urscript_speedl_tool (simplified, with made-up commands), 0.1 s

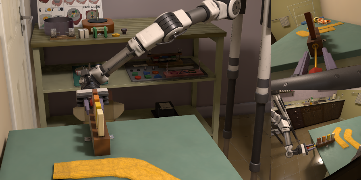R -145 572 1312, 17 9 -98, -99 0 -17, 34. Base. Camera 1445, -1 36 93, 100 2 0

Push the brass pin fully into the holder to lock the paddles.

speedl(in_tool([-0.007, -0.004, -0.080, 0.00, 0.00, 0.00]), a=5)
rq_move(175)
set_base([0.000, 0.000, 0.00])
